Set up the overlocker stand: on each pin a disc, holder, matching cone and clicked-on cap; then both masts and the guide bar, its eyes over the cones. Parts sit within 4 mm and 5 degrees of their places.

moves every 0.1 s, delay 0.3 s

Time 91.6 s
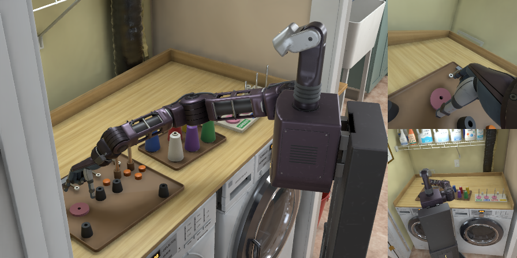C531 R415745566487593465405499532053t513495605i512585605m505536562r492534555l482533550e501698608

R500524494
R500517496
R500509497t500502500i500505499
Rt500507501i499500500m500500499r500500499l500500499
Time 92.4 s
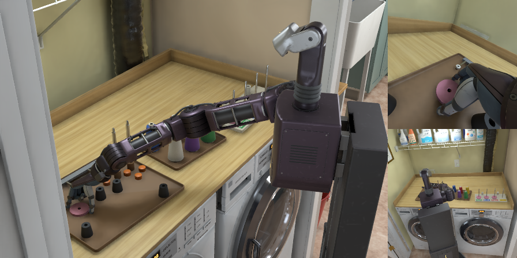C531 R414758564488593465405500532046t513499605i512579607m505536562r492534555l482533549e501704600

R501499498
Ri500504499
Rt499505500i500508498
R501499499
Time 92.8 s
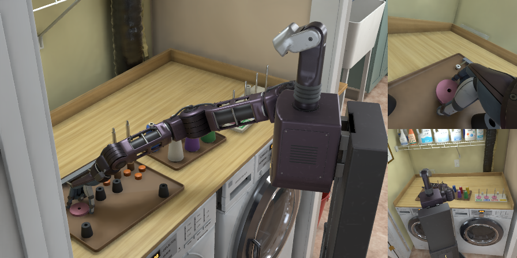C531 R414758564488593465405500532046t513499605i513577607m505536563r492534556l482533551e501704600

Rt500504500
Rt500504500
Rt500504500
Rt500504500
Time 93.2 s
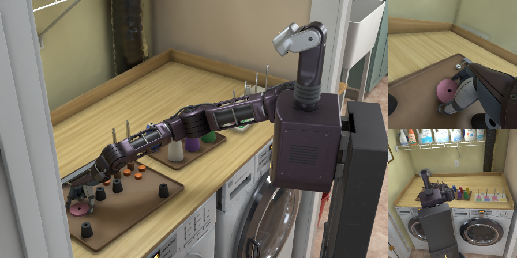C531 R414758563488593465405500532044t513503605i513583606m505536563r492534556l482533551e501704600

hold
R501495499t500503500
R500488499
R500476499t500499500i501500500
R501462500500501500500t500505500i500494502m500500498r500500499l500500499
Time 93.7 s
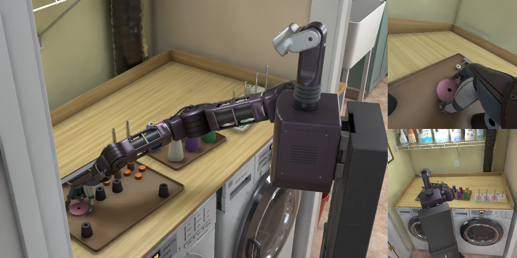C531 R414758563488593465405500532041t513507605i513584605m505536563r492534556l482533551e501704601

R502450505500503500500t500502500i500498500m500500499e498474519
R503443512500504500500i500499499e499469523
R504446525500506500500t500501500i500500499m500500501
R506454539500507500500t500502500i500498499r500500501
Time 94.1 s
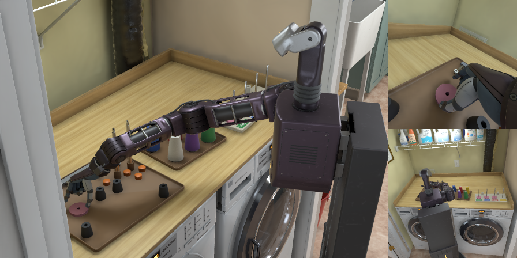C531 R413748564487593465406499533036t513510605i513580606m505536562r492534555l482533550e501698605

R507467551500508500500i500496500
R508479559500507500500t500503500i500496500
R508487562500507500500i500495500e518492537
R509491563500507500500i500495500
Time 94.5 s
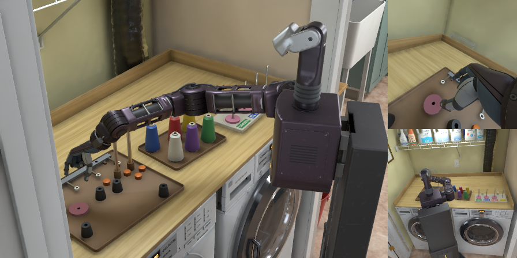C531 R414731572485593466408499539034t513511605i513579605m505536562r492533555l482533550e501691613

R510492562501507500500t500497500i500495500
R512492562500507500500i500495500
R515492561500507500500i500495500
R519492560500507500500i500495500
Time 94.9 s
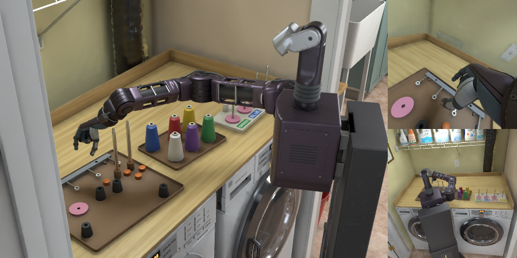C531 R417724598481593468413499549028t513514605i513572605m505536563r492533556l482533550e510687630

R523492560501506500500i500495500e526493530
R526492558501506500500i500495500
R529492557500507500500i500495500
R532492555500508500500i500495500
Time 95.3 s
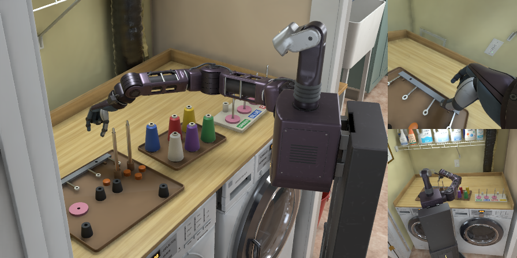C531 R423721622478593470418499557028t513511605i513566605m505536563r492533556l482533550e519686642

R536493553500510500500i500495500
R540493551500512500500i500495500
R543494547500515499500i500495500
R546493546500517499500i500495500
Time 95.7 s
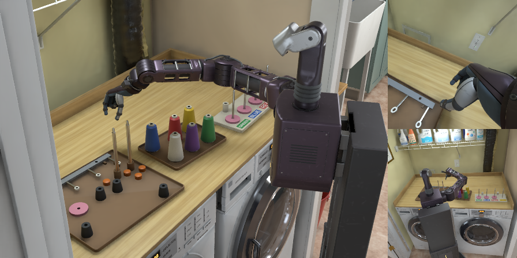C531 R433719644475593472423499564025t513511605i513560605m505536563r492533556l482533550e531685652

R548494542500518500500i500495500e543492518
R550495540500518500500i500494500
R552495537501518500500i500494500
R553496537500519499500i500494500
